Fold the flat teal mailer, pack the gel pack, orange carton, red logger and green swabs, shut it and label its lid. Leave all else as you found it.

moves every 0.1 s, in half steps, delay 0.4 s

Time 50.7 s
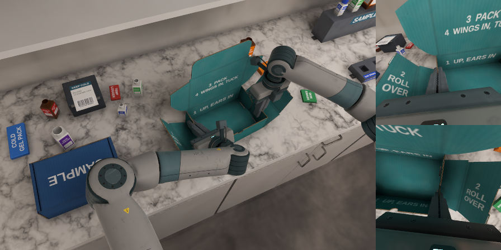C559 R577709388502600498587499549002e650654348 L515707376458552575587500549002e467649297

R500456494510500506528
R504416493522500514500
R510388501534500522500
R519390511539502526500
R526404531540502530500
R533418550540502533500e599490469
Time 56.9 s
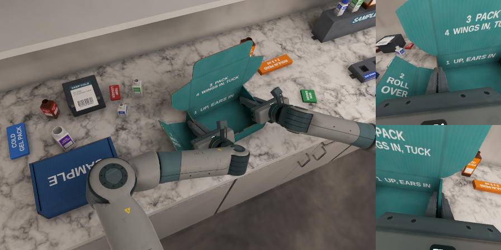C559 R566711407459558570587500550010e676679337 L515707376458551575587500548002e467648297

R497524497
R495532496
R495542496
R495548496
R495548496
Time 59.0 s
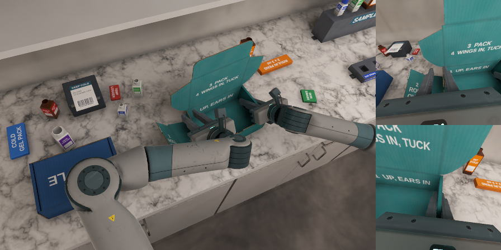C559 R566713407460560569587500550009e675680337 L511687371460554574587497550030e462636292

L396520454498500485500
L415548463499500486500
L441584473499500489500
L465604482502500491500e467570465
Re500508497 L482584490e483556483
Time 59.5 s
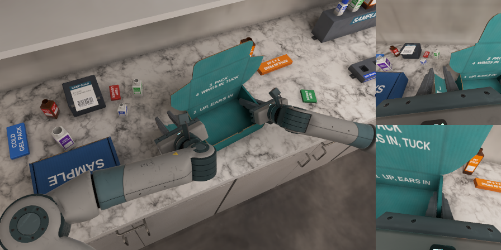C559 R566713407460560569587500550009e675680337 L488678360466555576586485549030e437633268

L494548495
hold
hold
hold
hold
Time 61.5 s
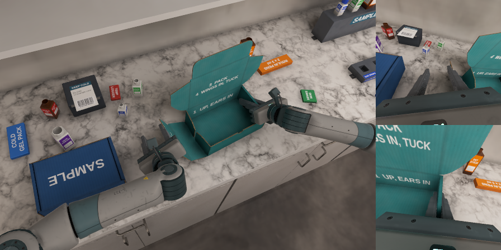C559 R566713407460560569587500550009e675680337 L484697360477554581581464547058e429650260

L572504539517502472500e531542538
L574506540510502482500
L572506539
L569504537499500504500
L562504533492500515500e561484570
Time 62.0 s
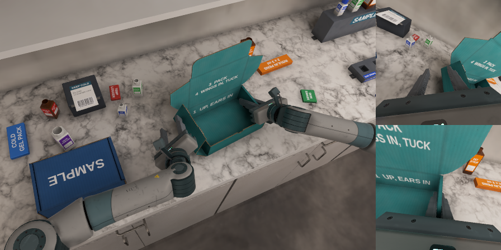C559 R566713407460560569587500550009e675679337 L499697368489546588568439540058e433660266

L548506524485500527500
L534506516480500535500
L519506509477500538500
L512508505474500541500
Re502514494 L507512504474500541500e558450546
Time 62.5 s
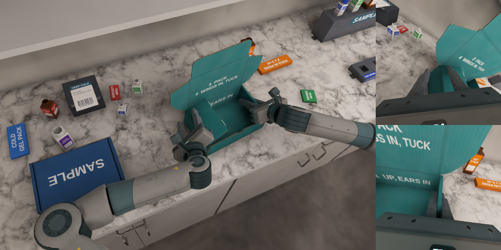C559 R566714407460561569587500550009e675679338 L513698376491543590565434538058e443663278

L506516502474500541500e561454546
L506518502474500541500e561462543
L507522501474500541500e562470541
L506528500477500538500e561478537
L503530500480500535500
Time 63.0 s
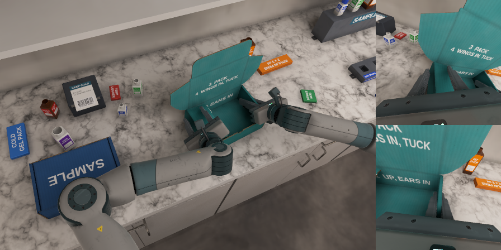C559 R566713407460560569587500550009e675680338 L518699379479552583579460546058e455654289

L494534495485500527500
L487532491490500518500
L473528485
L470522482
L473514485
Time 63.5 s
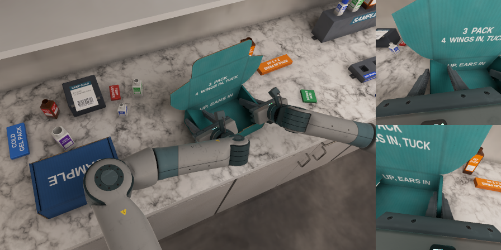C559 R566713407460560569587500550009e675679338 L519704380464557574586491550058e467648297

hold
hold
hold
hold
L497502497500500500460
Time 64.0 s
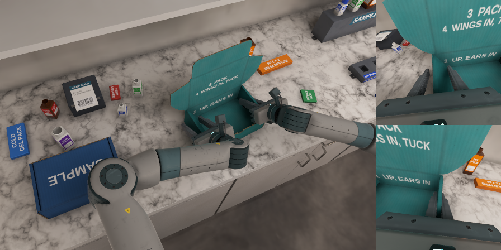C559 R566713407460560569587500550009e675680337 L515710377459557571587500550058e467650297

L497506497500500500460
L496506499500498500460
L493500499502498501485
hold
L501496498
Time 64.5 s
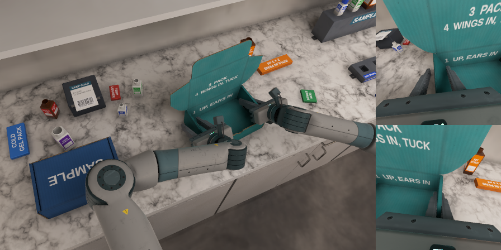C559 R565713406459560569586501551009e675680337 L515710377460558571587499549036e466650297

L501494498500500500500
hold
L503504500
L504514498e503506503
L504524498
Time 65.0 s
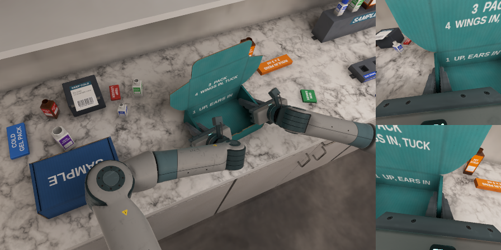C559 R566713407460560569587501550009e675680337 L514711377459557571587500550010e466650297

L503532497
L503540497
L503546497
L503544497
hold
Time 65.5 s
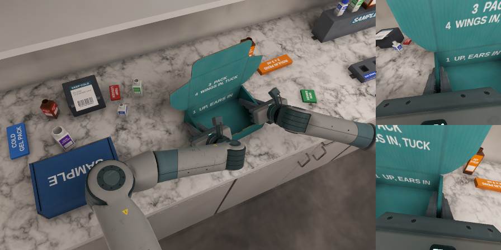C559 R566713407460560569587500550009e675679337 L514711377459557571587499550010e466650297

hold
hold
hold
hold
hold
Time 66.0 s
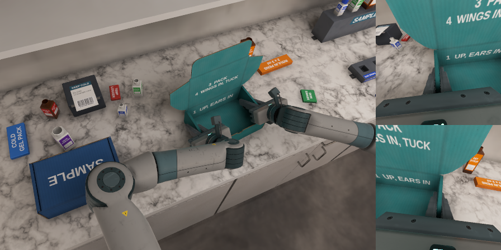C559 R566714406461561569587500549009e674679338 L514714377461561569587499550010e466652297

hold
R497486500509498505526 L500504500510500506525
R498470496e510508495 L503482497e507492504
R501456493e511492499 L504458493e506476502
R506442484503500503500 L506432484510500506500
R516422469496500499500 L516410466502500501500
R527408451490500494500 L524400449493500496500
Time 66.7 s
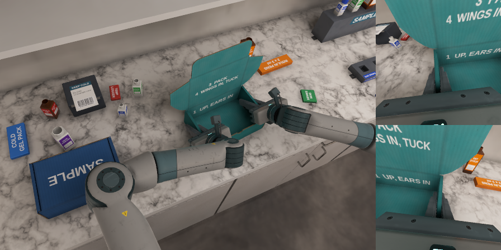C559 R566713406461561569587500549023e674679337 L515714376461562568587499550018e466652297

R538402438482498490500 L527398433484498491500e498432490
R549404432479498487500 L526402419479498490500e492430485
R569410427475500486500 L523410403476500487500e483430477
R584418425473500485500 L518418388473500485500e478432470
R596426424470500482500 L515426377472500483500e476414460
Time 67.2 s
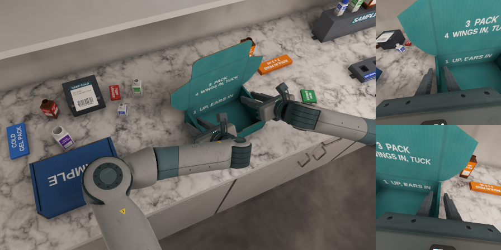C559 R569702403460560569587501550035e677674338 L517702373461561569587499549035e466644296

R596434427472500483500 L510434379472500483500e474418456
R570454444479500487500 L505454409478500489500
R539474468 L502476446
hold
hold
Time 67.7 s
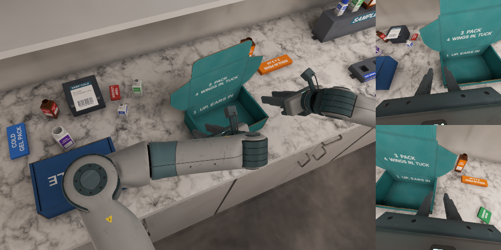C559 R583684389466574558587501550035e686658336 L522684354467574558587499550035e463629291

hold
hold
hold
hold
R500500497 L498500496
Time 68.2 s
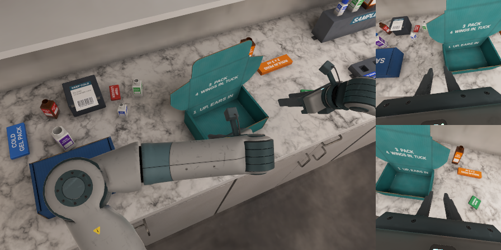C559 R592678383470581551587500550035e690653333 L523679342471581551587500550035e460621287

hold
hold
R500498494 L498498496
hold
hold
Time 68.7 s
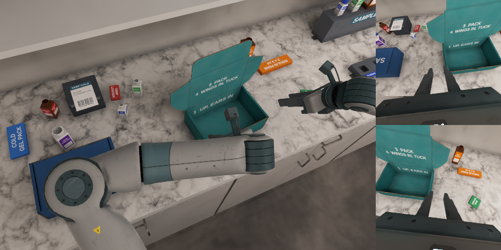C559 R592678383470581551587500550035e690653333 L523679342471581551587500550035e460621287

hold
L449498506501500498540
L400500514504500498540
L357500521504500498540e391530415
L343500522504500498528e392530405
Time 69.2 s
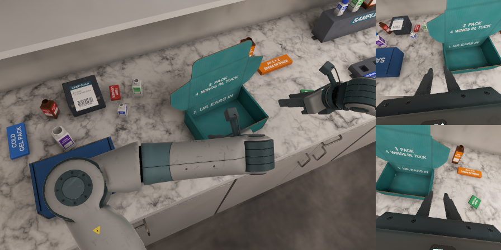C559 R592679382470581551587500550035e690653333 L523679342471581551587500550035e460621287

L341498523504500498500
R501498498 L343498525
L343500525503500500500
L343502525504500501500e429536408
L341502523506500500500e439534412
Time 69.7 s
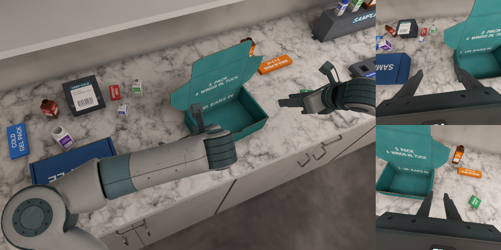C559 R591678382470581551587500550035e690653333 L501679346472581552587498550103e446625275

L341502523e446532416
L341502523504500498500e455532424
L343502525e463530433
L343502525503502500500e472526447
L343500525504502501500e477524453
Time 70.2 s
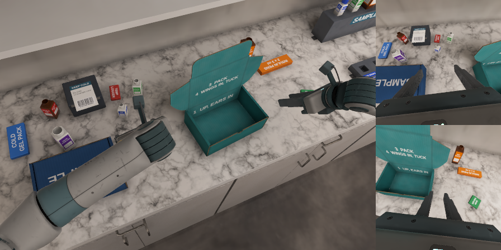C559 R592678382470581551587500550035e690652333 L466679352473579554587496549103e427633252

L343500525e483520464
L343500525504500501500
L343504525504500501500
L344506523
L344512520504502501500
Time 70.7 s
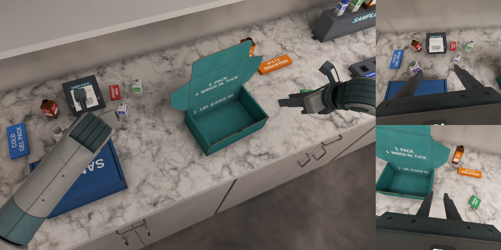C559 R592678382471581551587500550035e690652333 L437680357474579556588495548103e422637242

L345518519e502518515
L348532513503504503500e504520522
L353544507502504504500e507526525
L362564496500506506500e507534525
L372580489501506508500
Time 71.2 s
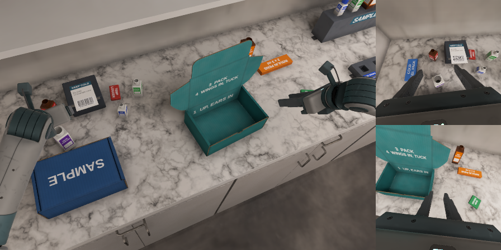C559 R592678382471581551587500550035e690653333 L404682362475578557588494547103e420641238

L391600476499508510500
L410608469499508510500
L443584474
L472546483
L494514495500502503500
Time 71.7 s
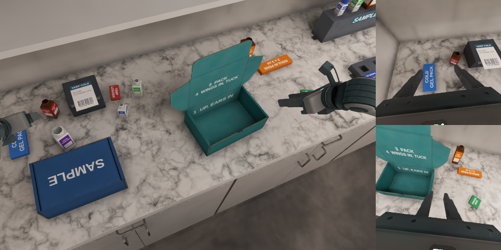C559 R592679382471581551587500550035e690653333 L375694362475577559590496543103e420647242

hold
hold
hold
L504518498
L504536498
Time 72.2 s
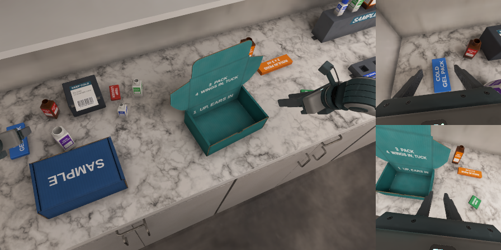C559 R591678382471581551587500550035e690653333 L365707358475576559592499540103e420655241

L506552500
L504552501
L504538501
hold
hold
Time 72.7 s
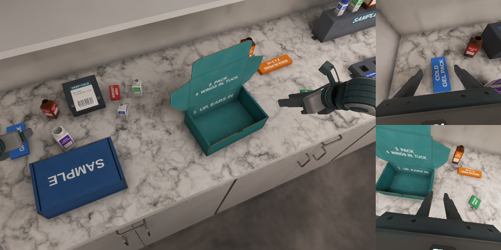C559 R592678382471581551587500550035e690653333 L366711358474577559592500540103e420656241

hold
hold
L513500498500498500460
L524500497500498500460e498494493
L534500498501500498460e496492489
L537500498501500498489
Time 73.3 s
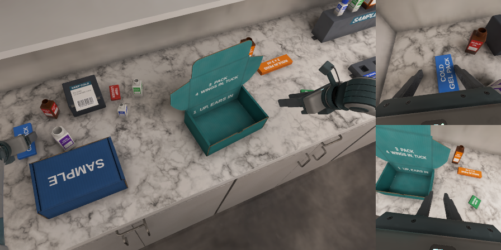C559 R592678382471581551587500550035e690653333 L366716359474576559592500540103e420659242

L528500498
L517500499498500499500
hold
L507498501
L506486500
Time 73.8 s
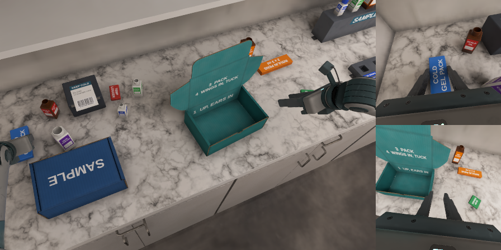C559 R592678382471581551587500550035e690653333 L370717359474576559591500541058e420658239

L506472500
L503456500
L503450497
L503460497
hold
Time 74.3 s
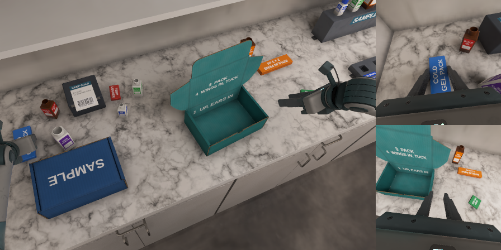C559 R591679382471581551587500550035e690653333 L372716359474576559591500541058e419657239

hold
hold
hold
hold
hold
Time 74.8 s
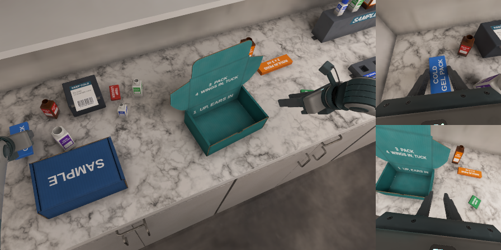C559 R592678382471581551587500550035e690653333 L372710359474577559591500540058e419655239

hold
L504494501
hold
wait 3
L519448487500510500500
L538400475500520500500
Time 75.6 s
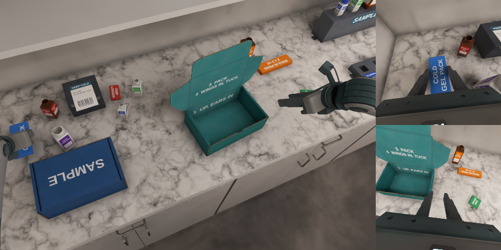C559 R591678382471581551587500550035e690653333 L372709359474577559591500540058e419655239

L565364469500528500500e488452453
L587360467500534500500e490452454
L612376473500538500500e492456464
L630396476498540499500
L648422480498540499500
L660442481497542500500
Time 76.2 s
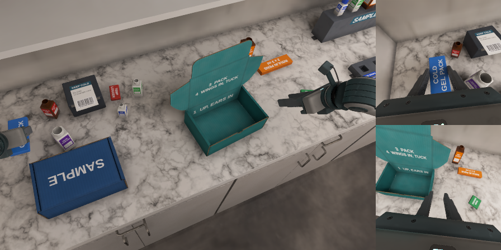C559 R591678382471581551587500550035e690652333 L378695356480576561595500531058e418651234

L670464482497542500500
L676482481494542500500e500494497
L676498484496542499500e502494507
L678508485496542499500e504494514
L678516485496542499500
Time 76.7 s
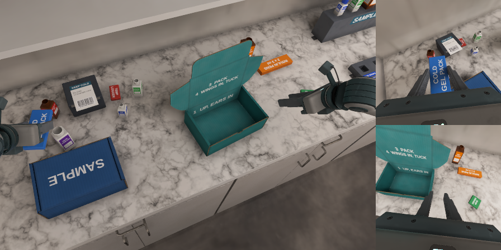C559 R591678382471581551587500550035e690653333 L405677352497577564600500504058e416644226

L676518487497542500500
L675522488497540500500
L675522491497540500500
L674520496496540499500e519498567
L672520501496538499500e524496576
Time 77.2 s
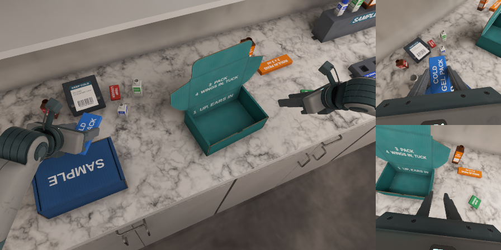C559 R592679382471581551587500550035e690653333 L440677349514579560597501476058e416643226

L671518511498538499500e531492589
L670516518498536499500
L667512531500536497500
L663510542500534497500
L659510552503532497500e568504623
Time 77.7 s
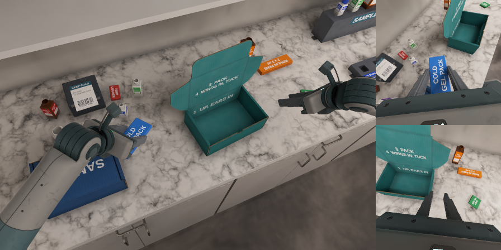C559 R592678382471581551587500550035e690652333 L475682349530580552587500451058e419643236

L657510560504530498500
L651510568505530497500
L647512572505530497500
L640516577505528497500e597524611
Re499498502 L631522575505526497500e599524603
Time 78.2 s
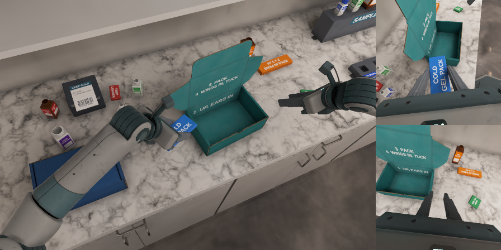C559 R592679382471581551587500550035e690653333 L508685357542580543572499431058e428643258

L611528565505522497500e591532588
L586538551504520495500e574536565
L558556534504514495500
L536574523503508497500
L518590513
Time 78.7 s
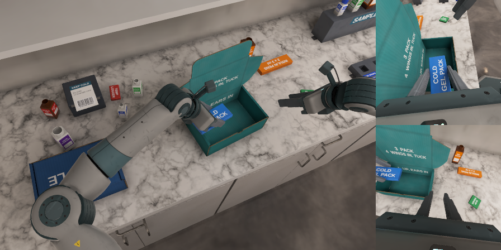C559 R592679383471581551587500550035e690652333 L539690374552578534555500417058e450647285

L507600504
L501592498
L500572497e504544498
L498542499e504526498
Le506510502
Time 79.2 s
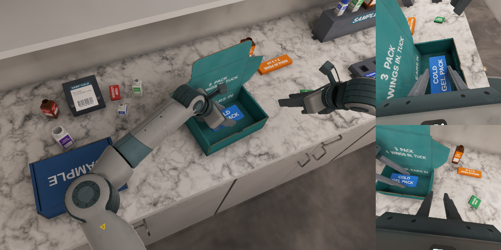C559 R592679382470581551587500550035e690653333 L548705380556576532550500413058e457658291

hold
hold
hold
hold
L498498496
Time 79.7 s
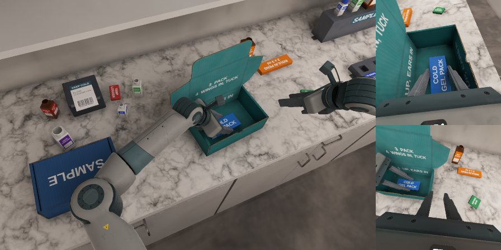C559 R592679382471581551587500550035e691652333 L548715380556576532550500413058e458663290

R501496490 L498498496500502500514
R514496451
R528496407 L500492497
R540498370 L500462497
R543498362 L500428497
R531500397 L498400496
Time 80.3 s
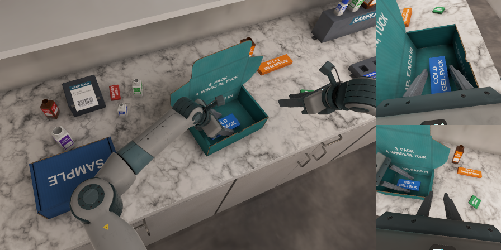C559 R592679381470581551587500550035e691652333 L548715380556576532549500413072e458663291

R517500441 L497394495e499442502
L490400484
L483414471
L471434448
R498496496 L458452426
